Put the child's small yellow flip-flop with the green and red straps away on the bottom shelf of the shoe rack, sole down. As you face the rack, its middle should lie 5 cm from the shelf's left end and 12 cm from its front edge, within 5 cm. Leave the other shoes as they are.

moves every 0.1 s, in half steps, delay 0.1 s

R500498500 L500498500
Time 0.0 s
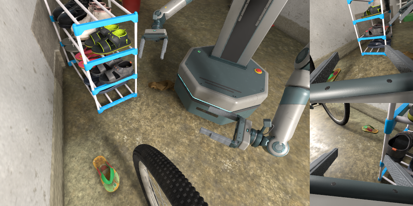C550 R506642456485550415408525531128e579562545 L565639350412509547548509587128e650573373

R508496489506498503500 L502496500
R519494468513494508500 L502494498
R530490446520490513500 L505490497
R534486430524486514500 L505486493
R536480420524484514500 L505484493
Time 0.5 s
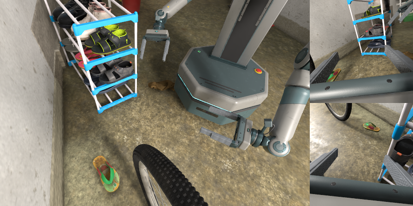C550 R510641447486559421405515528128e577560548 L565638350412509548548509587128e651574374

R531474411524482514500e465510493 L507480491
R526472405524482514500e487534464 L510476489
R517468395524482514500e497556433 L512468486
R511464391524482514500e499570411 L512462484
R500460385525484512500e482574398 L515458482
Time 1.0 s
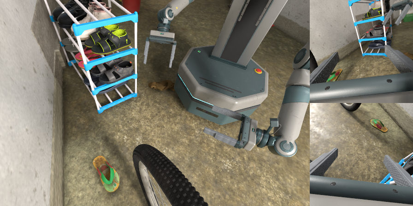C550 R515635425490571431401501516128e574567539 L568632347412509548548509587128e654577378

R492456384523484511500e461572391 L515454478
R484454383519484509500e439566386 L519450477
R478454384515484506500e426558382 L520448475
R470454385514486504500 L520444473
R464454384512486504500 L520444473
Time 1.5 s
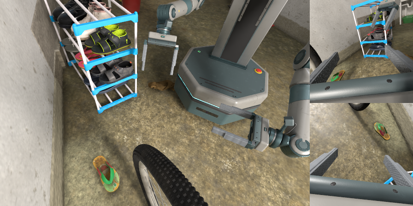C550 R511625399493579440400494504128e562581514 L571621341412509547548509587128e658579381

R458452385510488503500 L520442473
R453454388508488503500 L520440473
R447454389506490501500e409508374 L522440473
R442456393506490501500e413498373 L522440473
R436456394504492499500 L522442471
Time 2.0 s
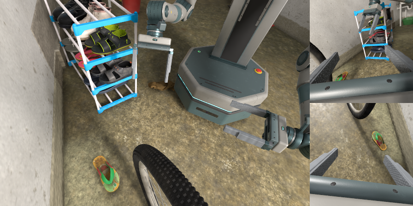C550 R500616374496583444400493496128e542585487 L576609335412509547548509587128e662579381

R434458396504492499500 L520444473
R428462397 L520446475
R421462400502496500500e425468386 L518448474
R419466402500496498500e431462389 L518450476
R414466405498496498500e432454393 L517454478
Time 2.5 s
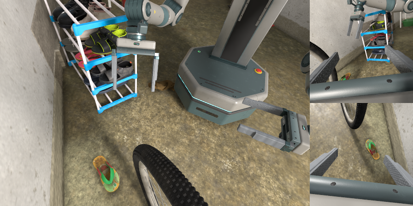C550 R486609354500584445401494492128e524579462 L580599330412509547548509587128e664578378

R410472408499496496500e434446398 L515458480
R407474412499498496500e435440400 L513460482
R405480416499498496500e437432402 L510466485e519492480
R404482420499500496500e441426405 L510472489e525492481
R411486433499500496500e447426416 L509480491e523492483
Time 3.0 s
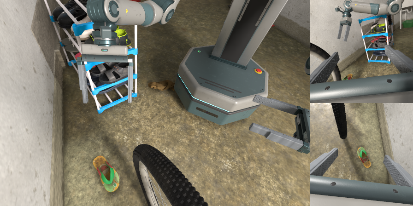C550 R465605334505583445401498489128e510566440 L582591326412509548548509587128e667577375

R425490445 L507484493
R448496464498500498500
R474498482
hold
hold
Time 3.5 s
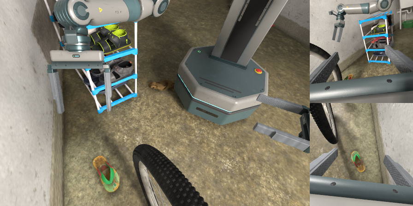C550 R455604327507583445401501489128e504556430 L583589325412509548548509587128e669577373

hold
hold
L502496502
hold
R502496502
hold
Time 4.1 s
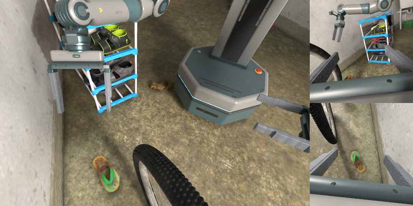C550 R455604327506583444401500489128e504556430 L583589325412509547548509587128e669577374

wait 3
R502500500 L502502500
R502508500e503510496 L502508500e499508496
R502516500e503518496 L502516500e500518498
R500526500e501528496 L500526502e498528498
R500530500e500534498 L500532502e498534498
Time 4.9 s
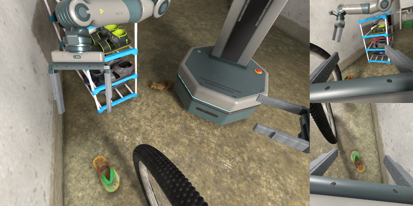C550 R455606327506583444401500489128e504559430 L583591325412509547548509587128e669579374

R500538500e500542498 L500540502e498542498
R502546500e500548498 L502548500e498548498
R502556500e500552498 L502556500e498550498
R502562500e502552498 L502562500e499550496
R500560502e502552498 L500560500e499550496
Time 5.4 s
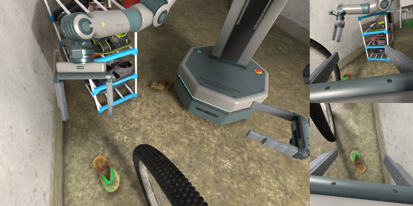C550 R455616327506583445401500489128e504569430 L583602325412509547548509587128e669590374

R500556500e500552498 L500556500e499550496
R500548500e500552498 L502550500e498552498
R502548500e500552498 L502550502e498552498
R502546502e500552498 L502550502e498552498
R502550500e500552498 L500550502e498552498
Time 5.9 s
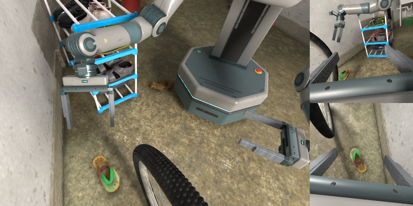C550 R455630327506583444401500489128e504581430 L583615325412509548548509587128e669601373

R500550500e500552498 L500552500e498552498
R500552500e500552498 L500552500e498552498
R500550500e500552498 L502550500e498552498
R500552500e500552498 L502552500e500552498
R500550500e500552498 L502550500e500552498
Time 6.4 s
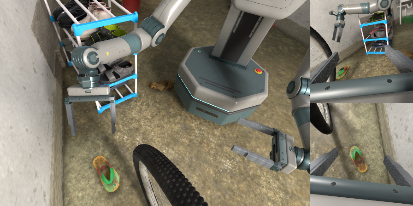C550 R455640327506583444401500489128e504593430 L583625325412509548548509587128e669613373

R502550502e500552498 L500554500e500552498
R502548502e500552500 L500550502e498552498
R502548502e500552500 L500550502e498552498
R500550500e500552498 L500550502e498552498
R500550500e500552498 L502550500e498552498
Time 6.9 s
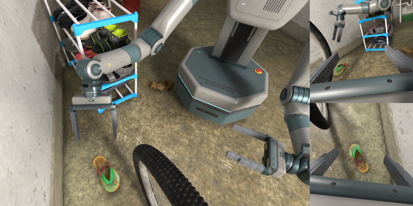C550 R455652327506583445401500489128e504604430 L583637325412509548548509587128e669625373

R500552500e500552498 L502554500e498552498
R500550500e500552498 L502552500e498552498
R500552500e500552498 L500552500e498552498
R500550500e500552498 L500550500e500552498
R502550500e502554498 L500550500e500552498
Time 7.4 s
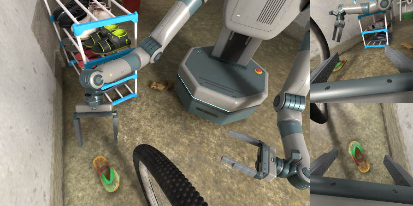C550 R455664327506583444401500489128e504616430 L583649325412509548548509587128e669636373

R502550500e502554498 L500552500e500552498
R502552500e502554500 L500552500e498552500
R500552500e500552500 L500552500e498552500
R500550500e500552500 L500550502e498552500
R500548500e500552500 L502550502e500552500
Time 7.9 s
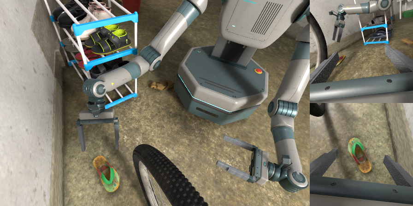C550 R455675327506583444401500489128e504627430 L583661325412509547548509587128e668648373

R500548500e500552498 L502550502e500552500
R500550500e500552498 L502550500e500552498
R500552502e500554498 L500552500e500552498
R502552500e502554500 L500552500e500552498
R502552500e502554500 L500552500e498552498
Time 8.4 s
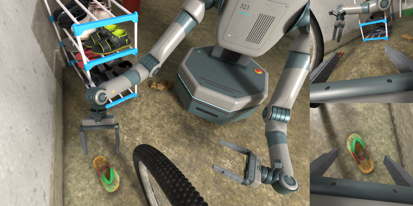C550 R455688327506583444401500489128e504639430 L583673325412509548548509587128e669659373

R500550500e500552500 L500552500e498552498
R500548500e500552500 L500550500e498552500
R500542500e500552500 L500544500e500552500
R500534500e500550498 L500536500e500550500
R500524500e500538498 L500526500e500538500
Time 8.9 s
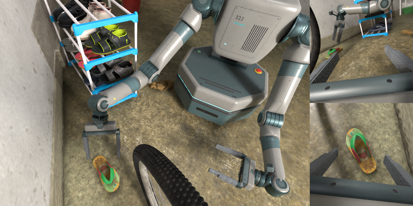C550 R455698327506583444401500489128e504650430 L583684325412509547548509587128e669671373

R500516500e500524500 L500518500e500524500
R500508500
hold
L502502500
hold
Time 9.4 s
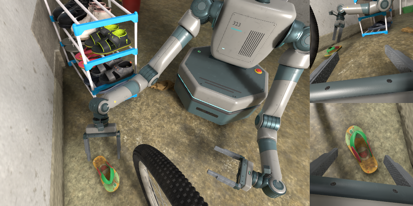C550 R455701327506583444401500489128e504653430 L583686325412509547548509587128e669674373

hold
hold
hold
Re495500505
Re484496516
Re472490524
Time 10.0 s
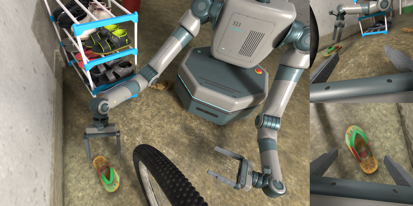C550 R455701327506583444401500489128e503653431 L583686325412509548548509587128e669674373

Re468486528
Re466482525
R500506498e469480522
R499528492e481482505
R500552484
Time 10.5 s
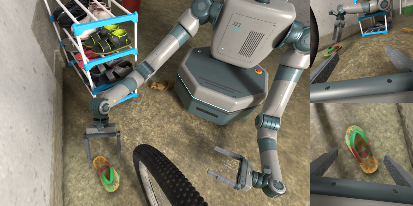C550 R455702326506583445401500489128e496650435 L583686325412509547548509587128e669674373

R499570476
R502574474498500500500
R508568483494502501500
R521554495490504501500
R537530511484508502500
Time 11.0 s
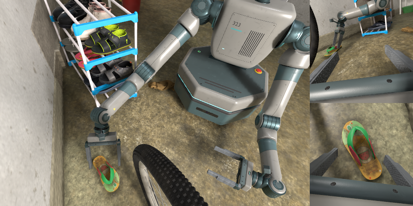C550 R456716322506582443401500489128e499650430 L583686325412509548548509587128e669674373

R551512523478510499500
R564510533476510497500
R566506534474510496500 L500498500
R565500529474510496500e559568585
R567498528472510496500
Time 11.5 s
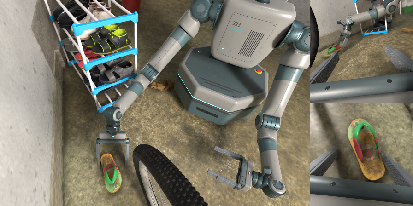C550 R467719327500570428400497498128e508665450 L583686325412509547548509587128e669674373

R565498523472510496500
R564498519474512496500
R558496516476510499500
R551494511478508499500
R531494508
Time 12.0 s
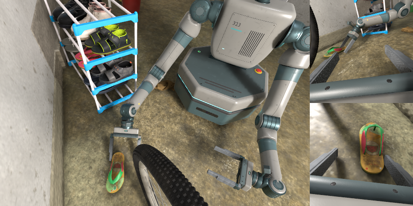C550 R480719332495556417400499505128e522676463 L583686325412509548548509587128e669674373

hold
hold
hold
R487492480500502500500
R473486460500506500500
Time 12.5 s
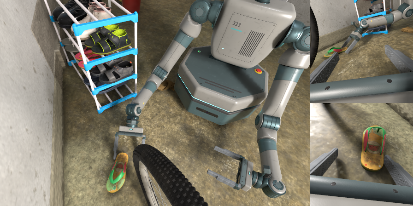C550 R482718332494553415400500506128e524677464 L583686325412509548548509587128e669674373

R462480440500508500500
R458480438500508500500
R460480440500508500500
R465480449
R476486466500504500500
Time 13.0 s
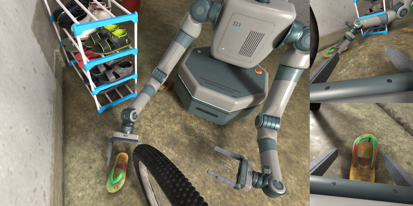C550 R473714318490553416401500512128e521673450 L583686325412509548548509587128e669674373

hold
hold
R500496500500502502460
R500496500500500502460
R502498500500500500460
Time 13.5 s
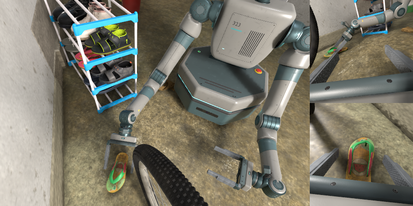C550 R472714317489553416401500513092e520672448 L583686325412509547548509587128e669674373

R500498500500500500483
hold
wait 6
R498496500
hold
hold
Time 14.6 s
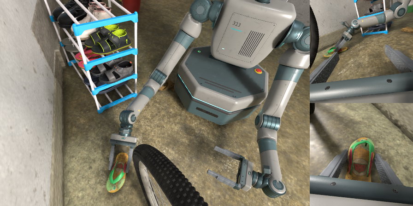C550 R472714317489553416401500513075e520672447 L583686325412509548548509587128e669674373

R500500498500500500497
R499502494
R499502494500500500497
hold
R500500500500500500497
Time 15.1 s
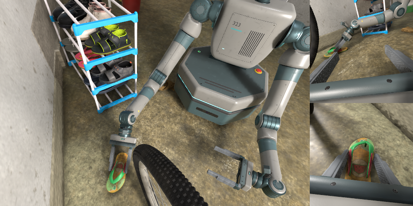C550 R472714316489553416401500513070e520671446 L583686325412509548548509587128e669674373

hold
R502498500500500500497
hold
hold
R500498500500500500497
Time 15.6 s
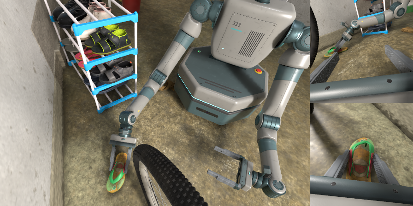C550 R472714316489553416401500513063e520671446 L583686325412509548548509587128e669674373

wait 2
R500496500500500500497
R500488500e505492497 L500490502e500490500
R500474500e505478497 L500476500e500476500
R500456500498500500497e504462499 L500456500e500460500
R500440500e500452500 L500440500e500452500
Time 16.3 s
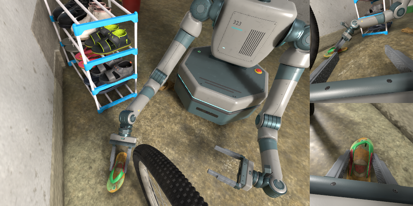C550 R472710316489553416401500513060e521669446 L583682325412509547548509587128e669671373

R500434500e500448500 L500434500e500448500
R500438500e500448500 L502440500e500448500
R500444500500500500497e500448500 L502446500e500448500
R500448500e500448500 L500450500e500448500
R500446500e500448500 L500448502e498448500
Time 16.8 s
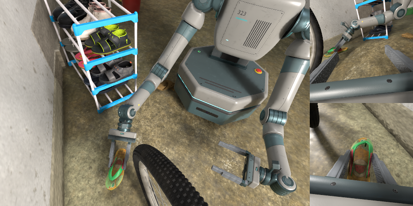C550 R472698316489553416401500513058e520657446 L583670325412509547548509587128e669660373

R500446500e500448500 L500448502e498448500
R500450500e500448498 L500450500e498448500
R500462500500500500497e500450498 L500462500e498450498
Re500468498 Le498466498
hold
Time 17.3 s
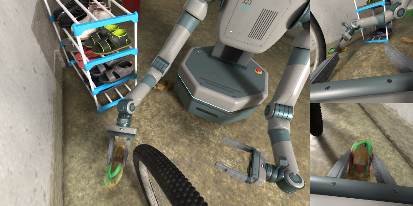C550 R472689316489553416401500513056e520647446 L583661325412509548548509587128e669649373

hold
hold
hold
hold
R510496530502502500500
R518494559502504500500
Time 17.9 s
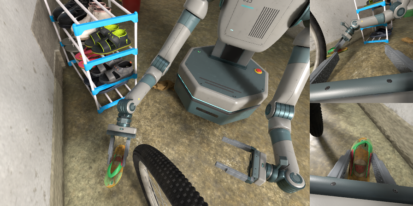C550 R472690316489553416401500513056e521647447 L583661325412509548548509587128e669649373

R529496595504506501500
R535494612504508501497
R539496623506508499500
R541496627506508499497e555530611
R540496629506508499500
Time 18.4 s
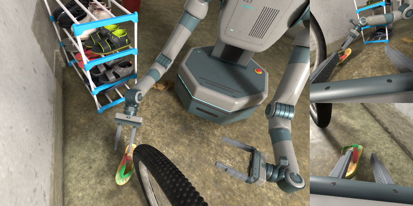C550 R479689340484556419402500519051e530655469 L583661325412509547548509587128e669649373

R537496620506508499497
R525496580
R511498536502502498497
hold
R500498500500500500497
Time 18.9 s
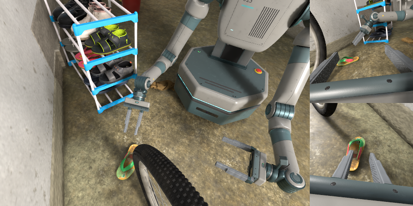C550 R484689356482559421403500522045e536657483 L583661325412509547548509587128e669649373

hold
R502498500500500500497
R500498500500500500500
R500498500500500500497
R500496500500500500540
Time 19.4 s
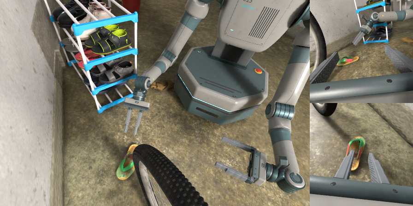C550 R484689356482559421403500522036e537657483 L583661325412509548548509587128e669649373

R500496500500500500540
R500498500500500500540
R500498500500500500516
hold
hold
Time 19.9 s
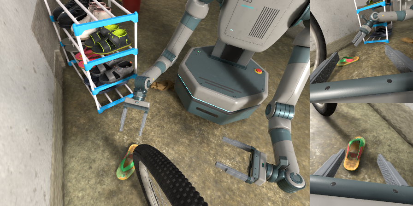C550 R484689356482559421403500522090e536657483 L583661325412509547548509587128e669649373

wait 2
R504512484498502502500e499500492
R507530465496504501497e503502478
R512550443493506503500e501502464
R512562429492508503497e499502453
R511568425492508503500e496500445
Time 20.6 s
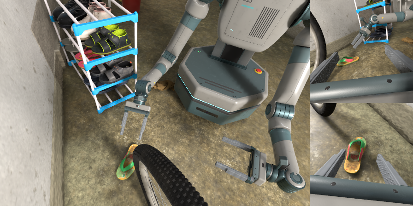C550 R485694349480557420403500525084e537657478 L583661325412509547548509587128e669649373

R508568426492508501497e495498437
R501564434494506501500e493496434
R496560441496504501497e491492434
R491550450
R489540460500500500497
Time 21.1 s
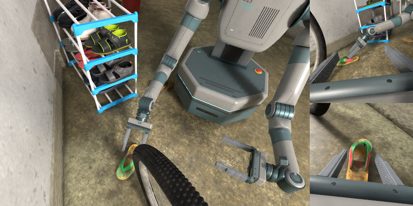C550 R486709334475553419404500529078e535656464 L583661325412509548548509587128e669649373

R492528473
R492516483502500500497
hold
R498500498500500500497
hold
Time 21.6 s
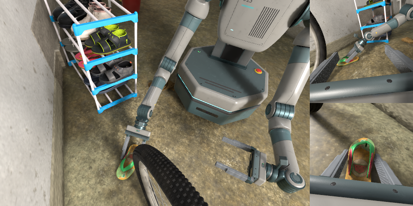C550 R484714329475553419404500529069e533655459 L583661325412509547548509587128e669649373

R500498500500500500497
hold
R500496500500500500497
R502494502
R505476519
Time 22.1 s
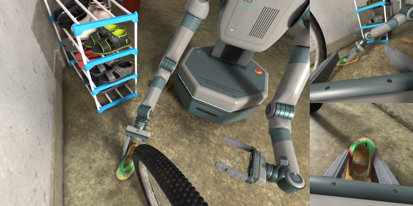C550 R484714329475553419404500529065e533655459 L583661325412509547548509587128e669649373

R511454540500502500497
R516438571e525516582
R521434592502504500500e526514603
R524442613504504499497e524510617
R528450619504504499500
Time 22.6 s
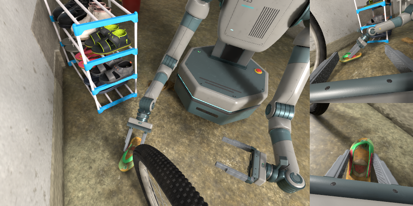C550 R487704342474554420405500531062e538657476 L583661325412509548548509587128e669649373

R529462625504504499500
R528472629504504499497
R528480631507504497500e546490614
R530484631507504497500
R532486630508504497500e558482603
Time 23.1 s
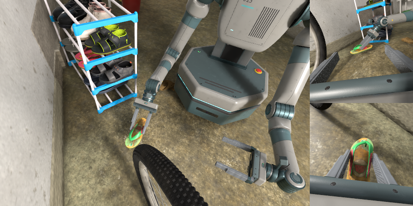C550 R494697372473559424406500534059e547656501 L583661325412509547548509587128e669649373

R532488632508506497497e558476603
R530488631511506495500e561470598
R530488631511506495500e563466596
R530486631511508495500e568462590
R532488632511508495500e584462581
